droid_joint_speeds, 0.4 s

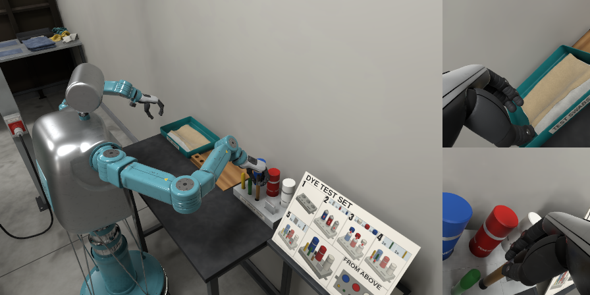R joints 90 70 -81 102 48 -79 82, 556 -454 143, 11 1 -99, 71 -70 7, 7, tips 15 36 124, 21 57 125, 4 61 125. L joints 86 66 -68 138 54 -81 65, 460 230 191, 14 -1 -99, -99 9 -14, 33, tips 15 -23 124, 21 -71 125, 4 -71 125. Torso joints 289. Base. Camera -149 -1219 1038, 47 67 -57, 80 -60 -4

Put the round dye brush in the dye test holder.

[-0.02, -0.02, -0.01, 0.04, -0.06, -0.03, 0.08, 1.00, 0.000, 0.000, 0.000, 0.000, 0.000, 0.000, 0.000, 0.000, 0.000, 0.00, 0.00, 0.00, 0.00, 0.00, 0.00, 0.00, 0.66, 0.000, 0.000, 0.000, 0.000, 0.000, 0.000, 0.000, 0.000, 0.000, 0.000, 0.000, 0.000, 0.000]
